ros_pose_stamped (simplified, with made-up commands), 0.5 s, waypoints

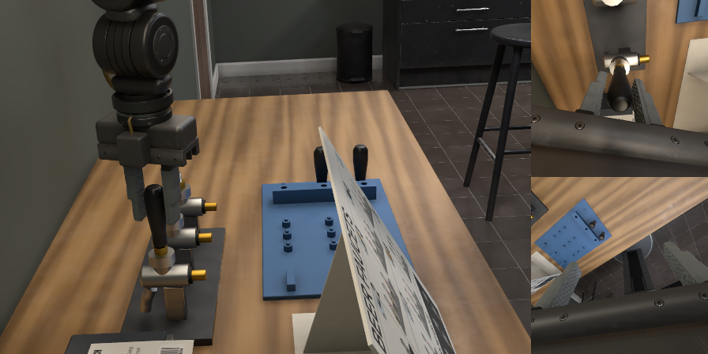R 456 20 511, 0 0 -100, 0 -100 0, 110. L 497 609 167, 0 0 -100, -100 -4 0, 34. Camera 67 1291 552, 35 -85 -40, -93 -36 -5
right_pose: {position: {x: 0.4564, y: 0.0197, z: 0.5109}, orientation: {x: 1.000, y: 0.000, z: 0.000, w: 0.000}}
right_gripper: {position: 0.1100}
left_pose: {position: {x: 0.4968, y: 0.6091, z: 0.1674}, orientation: {x: -0.722, y: 0.692, z: 0.000, w: 0.001}}
left_gripper: {position: 0.0340}

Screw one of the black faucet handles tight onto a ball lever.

right_pose: {position: {x: 0.4565, y: 0.0198, z: 0.5109}, orientation: {x: 1.000, y: 0.000, z: 0.000, w: 0.000}}
left_pose: {position: {x: 0.4962, y: 0.6094, z: 0.1671}, orientation: {x: -0.977, y: 0.212, z: 0.000, w: 0.001}}
